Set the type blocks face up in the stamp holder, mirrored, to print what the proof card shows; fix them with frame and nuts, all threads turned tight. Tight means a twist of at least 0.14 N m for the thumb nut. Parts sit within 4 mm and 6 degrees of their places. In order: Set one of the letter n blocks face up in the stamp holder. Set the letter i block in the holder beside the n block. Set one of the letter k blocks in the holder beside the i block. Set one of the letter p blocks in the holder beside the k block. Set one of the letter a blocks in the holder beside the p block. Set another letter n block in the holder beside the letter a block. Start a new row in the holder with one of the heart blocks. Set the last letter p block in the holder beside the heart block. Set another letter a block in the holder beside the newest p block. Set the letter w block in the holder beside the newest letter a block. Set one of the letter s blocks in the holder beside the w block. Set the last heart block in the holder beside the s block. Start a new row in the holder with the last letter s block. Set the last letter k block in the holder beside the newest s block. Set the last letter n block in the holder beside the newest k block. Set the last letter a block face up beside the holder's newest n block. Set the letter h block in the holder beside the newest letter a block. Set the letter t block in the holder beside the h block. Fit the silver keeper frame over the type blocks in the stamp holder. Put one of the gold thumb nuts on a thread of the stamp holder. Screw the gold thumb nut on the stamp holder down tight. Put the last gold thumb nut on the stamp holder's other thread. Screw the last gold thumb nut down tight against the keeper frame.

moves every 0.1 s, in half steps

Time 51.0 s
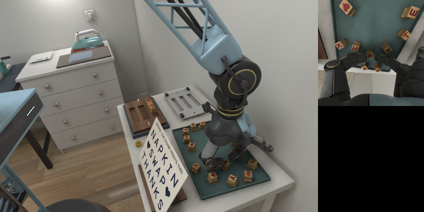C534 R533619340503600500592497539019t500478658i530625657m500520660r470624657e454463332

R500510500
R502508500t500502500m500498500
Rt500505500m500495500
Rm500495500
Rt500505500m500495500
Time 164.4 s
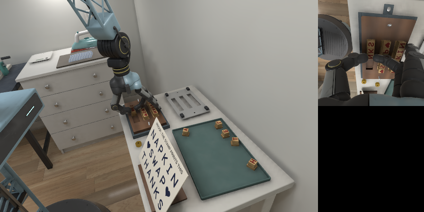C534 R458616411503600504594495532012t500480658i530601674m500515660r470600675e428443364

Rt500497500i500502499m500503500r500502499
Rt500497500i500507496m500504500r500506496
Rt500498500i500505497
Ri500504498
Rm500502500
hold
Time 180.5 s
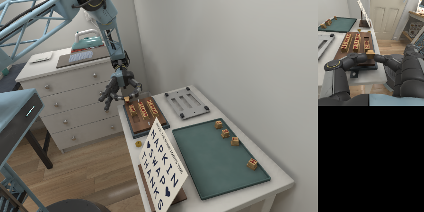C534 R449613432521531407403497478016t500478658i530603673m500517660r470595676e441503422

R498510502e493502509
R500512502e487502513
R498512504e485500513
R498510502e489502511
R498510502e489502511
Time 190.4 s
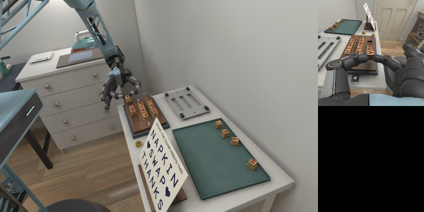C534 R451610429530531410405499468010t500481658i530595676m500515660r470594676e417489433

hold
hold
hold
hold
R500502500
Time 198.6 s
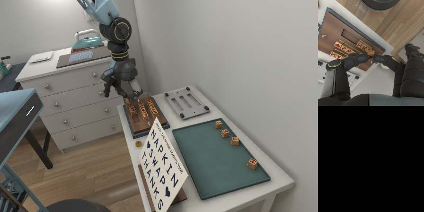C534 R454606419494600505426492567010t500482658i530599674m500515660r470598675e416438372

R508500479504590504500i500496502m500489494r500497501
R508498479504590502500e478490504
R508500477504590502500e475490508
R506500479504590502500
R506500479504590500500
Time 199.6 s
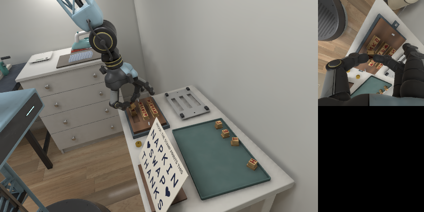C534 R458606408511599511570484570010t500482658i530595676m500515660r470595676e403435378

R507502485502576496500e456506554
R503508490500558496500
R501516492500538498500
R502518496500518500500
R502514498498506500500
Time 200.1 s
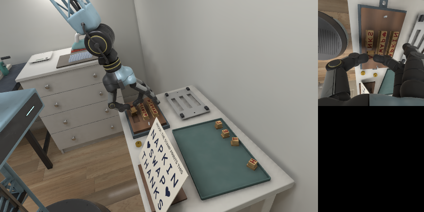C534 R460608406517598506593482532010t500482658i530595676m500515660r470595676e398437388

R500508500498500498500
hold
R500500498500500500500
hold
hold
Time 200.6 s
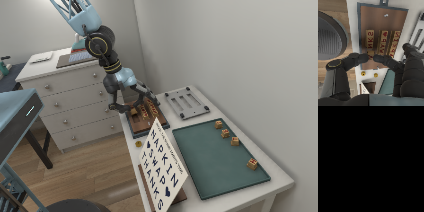C534 R460609406517598505593482531010t500482658i530595676m500515660r470595676e398437389

hold
hold
R500514500504500498500
R500526500506498498500
R500526498
R500516500
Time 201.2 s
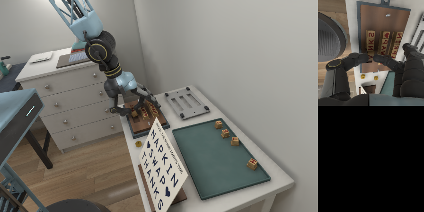C534 R460612405518598507593480532010t500482658i530595676m500515660r470595676e404439386

R496508500
R496504498500500502500
R498502498499500508500e494506521
R500504502495500516500e491516539
R504506506494500521500
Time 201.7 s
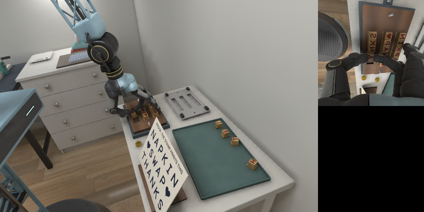C534 R459614406513599506594486532010t500482658i530595676m500515660r470595676e405440390

R506506503494500521500
R504506502495500512500
R502508502t500507496r500497501
hold
hold
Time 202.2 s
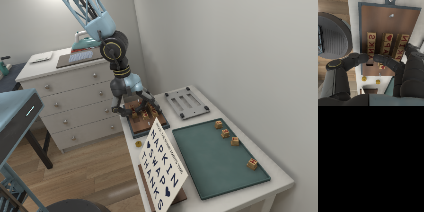C534 R460616406504600503595495532010t500482658i530598675m500515661r470597675e405444395

R498502500500500502500
hold
hold
Rt500505497i500498501m500492495r500498501
Rt500502499i500499500m500497499r500499500
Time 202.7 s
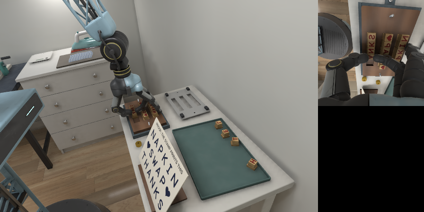C534 R460616406504600503595495532010t500482658i530598675m500515660r470597675e406444395

Rt500499500i500499500m500501500r500499500
Ri500499500r500499500
Rt500498500m500501500r500500501
Rt500498500i500499501m500502500
Rt500496500m500504500
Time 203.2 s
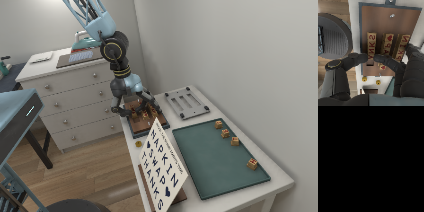C534 R460616406504600503595496532013t500480658i530599674m500516660r470598674e406444395

Rt500497500m500505500
Rr500499500
Ri500497501m500504501
Ri500497502
Rr500498500
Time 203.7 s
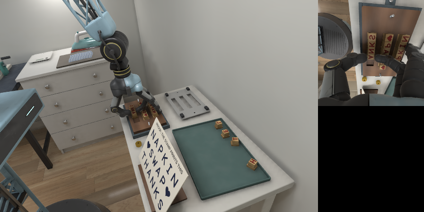C534 R460616406504600503595496532019t500478658i530599674m500520660r470598674e406444395

Rm500502501
R500498500
R500494500
R500482500i500498501m500501501r500499501
R502470498m500499500
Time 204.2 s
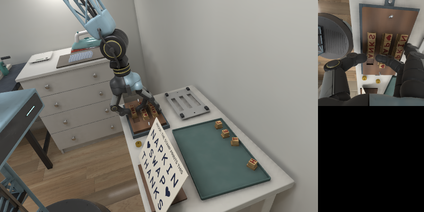C534 R460613406503600503595496532021t500477658i530597676m500522661r470596675e404443394

R507462493500496500500i500503498r500504499
R521464488498490500500i500513492m500498499r500516492
R548478474498474500500t500501500i500516491r500520488
R573492460500460500500i500516490r500518488
R590500448500450500500i500514490r500513490e567514466
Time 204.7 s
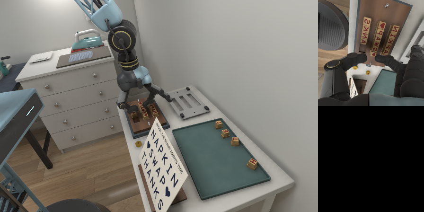C534 R468607402503600503588496548019t500478658i530613667m500520660r470615665e406440389

R594500446500448500500r500509493e569516464
R596500446500446500500i500507494e569518460
R601500439500444498500i500504496e570520452
R603500433500442498500i500503497r500501499e572522448
R605498431502438498500e572526444
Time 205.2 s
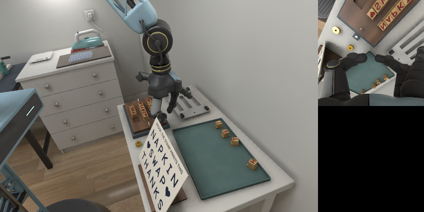C534 R493608387501600503554497584019t500478658i530623658m500520660r470624657e424446378

R608498425502436500500e573530440
R610500419500434498500
R612500417500432498500
R609500413500432498500
R607498409500432498500
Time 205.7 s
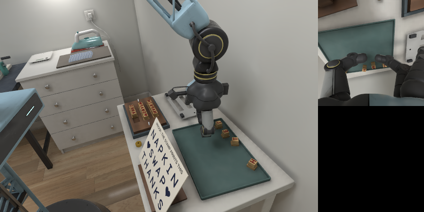C534 R524608364498600502491497600019t500478658i530624657m500520660r470625657e443454361

R603498407502432496500
R601500407502434496500
R595502408500438498500e553550431
R585506417500444498500e545550442
R561516441500458498500
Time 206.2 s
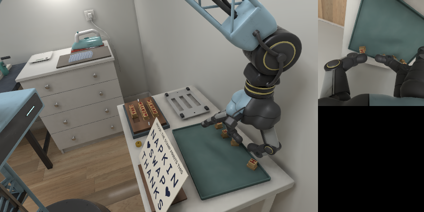C534 R546608344497600502443497582019t500478658i530624657m500520660r470625657e457467342

R539528461500472496500
R519530484
R506520496500496498500
R498510500
hold
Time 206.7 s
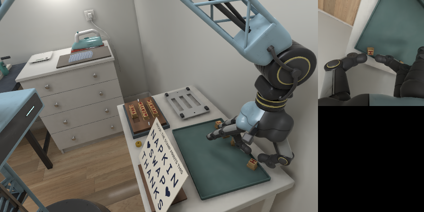C534 R551614338498600501433498574019t500478658i530624657m500520660r470625657e462473338

hold
R500500500
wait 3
R500516500
R500530502500502500500
R500532502
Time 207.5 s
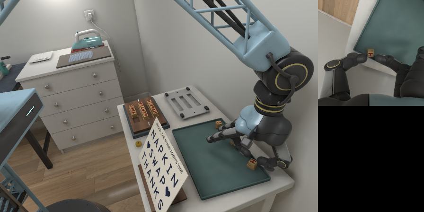C534 R551618339498600501434498575019t500478658i530624657m500520660r470625657e463474338

R500518502
R500510500
R500508500t500502500m500498500
Rt500505500m500495500
Rm500495500
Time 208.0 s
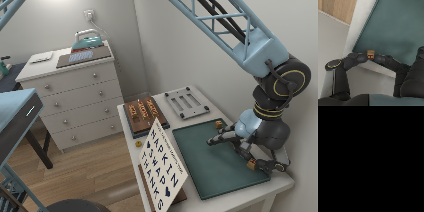C534 R551620339498600501434498575013t500481658i530624657m500517660r470625657e464476338

Rt500504500m500495500
Rt500499500m500499500
Rt500501498i500498502m500495497r500497502
R500498500t500502497i500493506m500494496r500493506
R500482498t500503498m500495497r500493506
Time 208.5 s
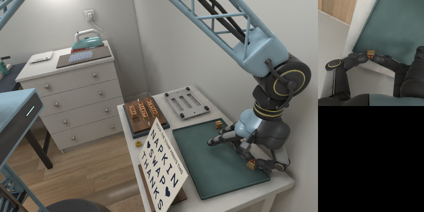C534 R551620339498600501434498575011t500481658i530621661m500515660r470620660e464476338

R500462500t500504498i500492506m500494498r500493505
R496440502t500505498i500493505r500492506
R491432509500496500500i500492505m500493497r500492506
R472444524500488498500t500506498i500492505m500492496r500493505
R450470546498480498500t500506497i500492505m500491495r500493505
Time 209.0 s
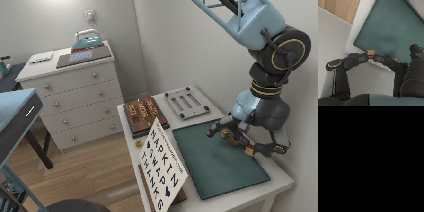C534 R549607341499600501431498572011t500481658i530610668m500515660r470610668e458467338

R424492571496470498500t500507497i500493504m500490495r500495503e455448538
R407498586496462496500t500507496i500493504m500489494r500495503e449444544
R395498591496458496500t500508496i500493504m500488494r500496502e443444541
R393498589498458496500i500493504r500495503e443448537
R391500587498458496500i500494503r500495503
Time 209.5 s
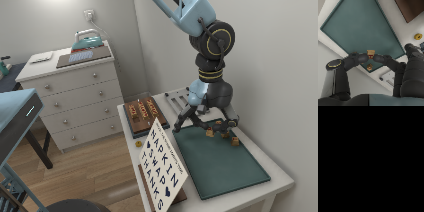C534 R523606363503600498410504544010t500482658i530598675m500515660r470602673e444454348

R389500585498458496500
R386500580498458494500
R386500576498458496500t500507496i500498501m500489494
R384498574500458496500r500499500
R382500572500458496500
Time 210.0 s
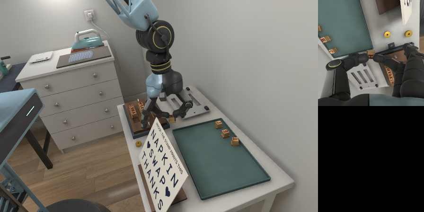C534 R494606384509600499401509507010t500482658i530595676m500515660r470598675e429442356

R379500568500458496500r500499500e439466533
R377500564500460496500r500497501
R383500560502462496500
R396504551502466496500
R423512536502474498500
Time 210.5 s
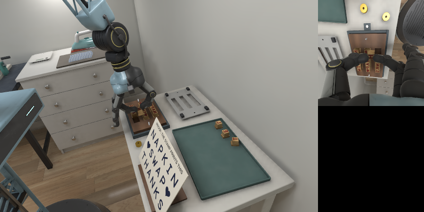C534 R465606399514599503404514474010t500482658i530595676m500515660r470596676e414435364

R450518524500482500500
R477518510
R494512502
R500506500
R500502500502500500500
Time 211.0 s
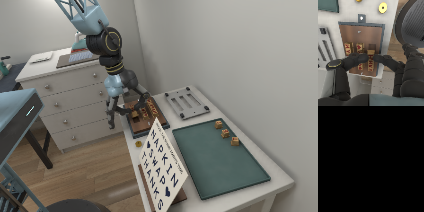C534 R461609401513599504406514469010t500482658i530595676m500515660r470595676e413436368

R500500500
hold
hold
hold
hold
R500514502498500498500
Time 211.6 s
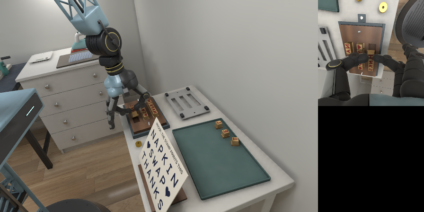C534 R460609401514599504406514469010t500482658i530595676m500515660r470595676e413436367

R498526502496498494500
R498528504
R498518502
R498508498
R494502498498500500500
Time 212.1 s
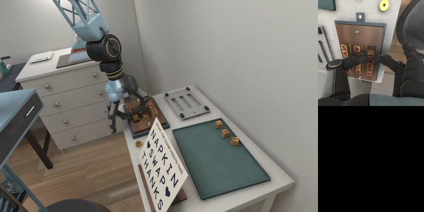C534 R460614401516599503407516468010t500482658i530595676m500515660r470595676e414438375

R496502500497500508500e511504493
R502502502495500514500
R504506502495500516500
R504506504495500514500
R502506504
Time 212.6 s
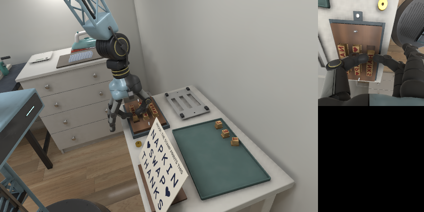C534 R460615402506600499406505467010t500482658i530594676m500515660r470595676e420441372

R500506504
hold
hold
hold
Rt500504498m500494497
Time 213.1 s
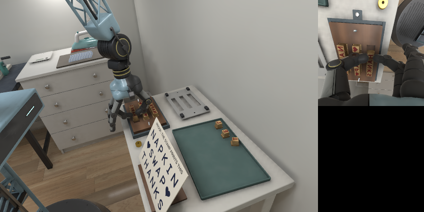C534 R460616402505600498406504467010t500482658i530594676m500515660r470595676e421441372

Rt500500499m500499500
Rt500499500m500501500
Rt500499500
Rt500498500m500502500
Rt500497500i500506497m500503500r500505497
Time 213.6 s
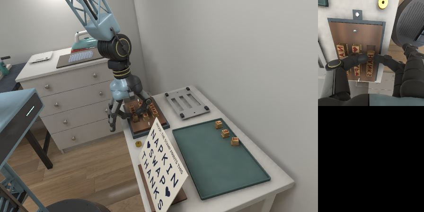C534 R460616402505600498406504467013t500480658i530595676m500516660r470595676e421441372

Rt500497500i500514493m500504500r500513493
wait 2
Rt500499500
Rt500499500
hold
R500498500
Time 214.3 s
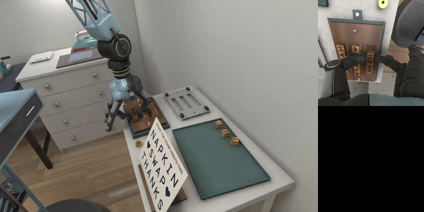C534 R460616402505600498406504467019t500478658i530608670m500520660r470608669e421441372

R500496500
R500488500i500503498r500503498
R500476498i500509493r500510493
R504464496t500501500i500512491r500512492
R511460493500502500500i500512491r500511492
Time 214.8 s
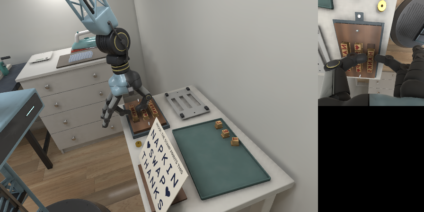C534 R461610402505600498406504467019t500478658i530618663m500520660r470619662e418439369

R533470485500504500500i500508494r500507494
R560486473500510502500i500504496
R587498459500514502500i500502498r500505496
R606500449502518502500r500503497
R616498444502518502500
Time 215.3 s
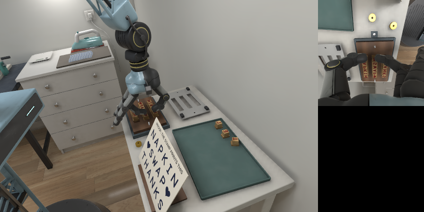C534 R477608394504600498403503476018t500478658i530624657m500520660r470621660e424440361

R622500442500518500500r500505496
R622502444500520500500r500505496e554532473
R620500444500520500500e552534474
R620498442502520500500r500503497e554538471
R620500442502518500500
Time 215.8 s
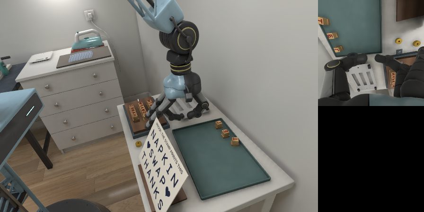C534 R511607378501600499400501495018t500478658i530625657m500520660r470624658e439449352

R620500444500518500500
R618500444500518500500
R616500444502518498500
R608502447502518498500
R587512459500514498500e543550490
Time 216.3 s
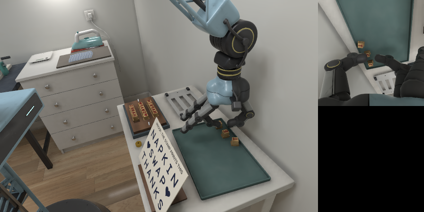C534 R540608364500600499401500511018t500478658i530625657m500520660r470625657e453462344

R560524473500510498500e536544499
R533530487500506498500
R513524493
R502516498
hold
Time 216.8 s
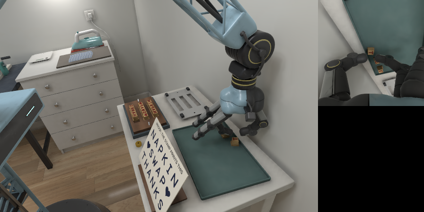C534 R546614362501600499401501515018t500478658i530625657m500520660r470625657e459470344

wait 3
R500500500
hold
hold
R500516500
R500532502500502500500
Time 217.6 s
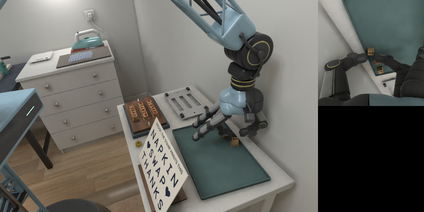C534 R546616362501600499401501515018t500478658i530625657m500520660r470625657e460470344

R500534502
R500520500
R498508498
R500506498t500502500m500498500
R500504500t500505500m500495500
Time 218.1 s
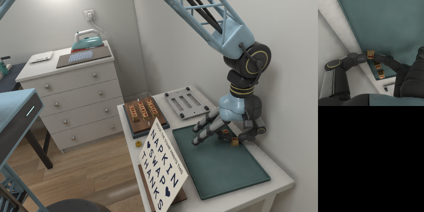C534 R546620362501600499401501515018t500479658i530625657m500520660r470625657e462473344

Rm500495500
Rt500504500m500495500
Rt500500499m500498498
Rt500501498i500496504m500495497r500496504
R500498500i500493506r500493506
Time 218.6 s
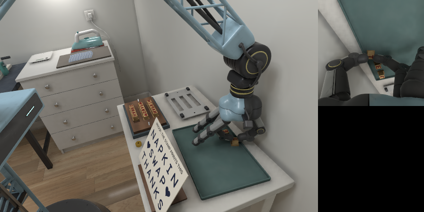C534 R546620362501600499401501515011t500481658i530624657m500515660r470624657e462473344

R500482500t500504498i500493506m500495498r500493506
R500462500i500495504m500494498r500495504
R496440502500502500500t500505498i500494505r500494505
R490432505500508502500t500505497i500494505m500492496r500493505
R473444518500526504500t500506497m500491496e468460521
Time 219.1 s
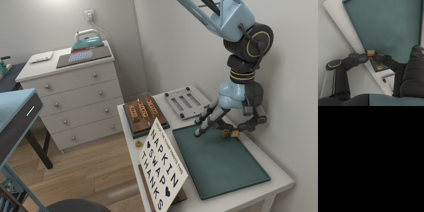C534 R545608362501600499402501519011t500482658i530614666m500515660r470613667e457467344

R454470530500546504500i500498501m500490495e467464539
R430492546500568506500t500507497i500499501r500495503e464466553
R414498555501586508500t500508496i500499501m500489494r500493504
R402500558501594508500i500499500m500488494r500492505
R400500556503596508500r500492504
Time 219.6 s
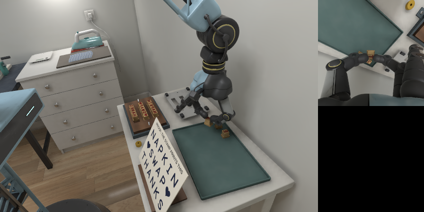C534 R527606373497600501430497572010t500482658i530610669m500515660r470605671e447457356

R398500553505596508500i500498501m500489494r500493503
R398500549505596508500t500507496i500493504r500495503e441460545
R395500547504594506500i500492505r500495502e438460545
R393500545506594503500m500489495e433458538
R391498539506596503500i500496502
